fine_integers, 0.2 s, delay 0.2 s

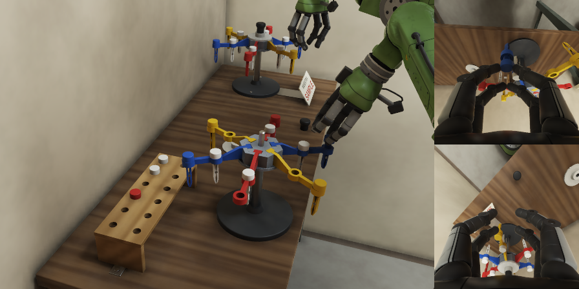R 386 -455 235, 0 0 -100, 67 75 0, 29, tips 18 -23 146, 18 23 146, -18 23 146, -18 -23 147. L 288 -10 201, 45 3 -89, -2 100 2, 18, tips 18 16 147, 18 -17 147, -18 -7 144, -18 9 144. Base. Camera 273 814 647, 24 -82 -52, -95 -30 3
38644,-45473,23501,-11194,-29336,-8,2937,1833,-2261,14626,1842,2276,14618,-1842,2275,14643,-1842,-2297,14657,28785,-981,20084,-183,26695,322,1777,1815,1638,14676,1842,-1739,14677,-1842,-687,14357,-1842,867,14366,0,0,0

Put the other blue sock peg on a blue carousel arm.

38649,-45480,23494,-11194,-29337,5,2932,1832,-2286,14624,1842,2321,14617,-1842,2244,14638,-1842,-2306,14652,28771,-924,19768,-169,26699,292,264,1815,1138,14476,1742,-939,14377,-1842,-695,14361,-1842,865,14363,11,-8,-1
